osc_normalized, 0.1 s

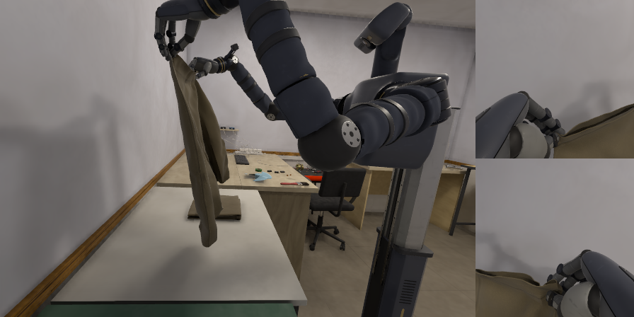R 706 -78 657, 16 63 -76, 86 28 42, 0, tips 17 48 121, 25 58 126, 3 55 125, -12 49 122, -27 52 110. L 640 276 660, 37 -51 -78, -91 0 -42, 0, tips 11 -51 120, 21 -55 126, 4 -58 128, -13 -47 122, -28 -49 109. Base. Camera 430 800 532, 10 -98 -20, -99 -11 6

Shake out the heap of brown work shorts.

[-0.045, -0.009, -0.135, 0.000, 0.000, 0.000, 1.00, 0.000, 0.000, 0.000, 0.000, 0.000, 0.000, 0.000, 0.000, 0.000, 0.000, 0.000, 0.000, 0.000, 0.000, 0.000, -0.043, -0.003, -0.134, 0.000, 0.000, 0.000, 1.00, 0.000, 0.000, 0.000, 0.000, 0.000, 0.000, 0.000, 0.000, 0.000, 0.000, 0.000, 0.000, 0.000, 0.000, 0.000, 0.000, 0.000, 0.000]
